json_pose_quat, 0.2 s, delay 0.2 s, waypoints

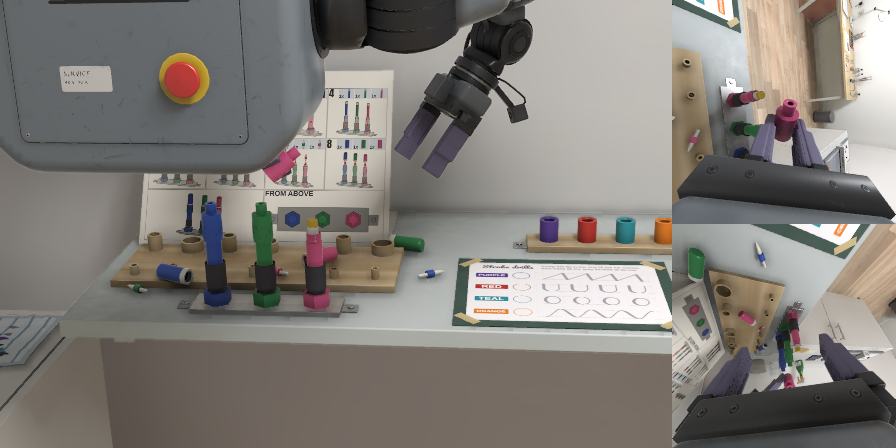R 466 -215 199, -29 54 -79, -88 -48 0, 94. L 389 -18 209, -69 -36 -62, -71 24 66, 26. Base. Camera -1018 -364 621, 93 17 -33, 17 -98 -4
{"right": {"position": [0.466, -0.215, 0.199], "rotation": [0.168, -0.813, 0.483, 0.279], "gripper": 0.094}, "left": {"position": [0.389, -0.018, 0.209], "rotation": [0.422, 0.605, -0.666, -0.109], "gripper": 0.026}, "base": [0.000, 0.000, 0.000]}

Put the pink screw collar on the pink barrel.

{"right": {"position": [0.465, -0.214, 0.200], "rotation": [0.167, -0.813, 0.484, 0.277], "gripper": 0.093}, "left": {"position": [0.384, -0.049, 0.189], "rotation": [0.513, 0.414, -0.752, 0.015], "gripper": 0.019}}
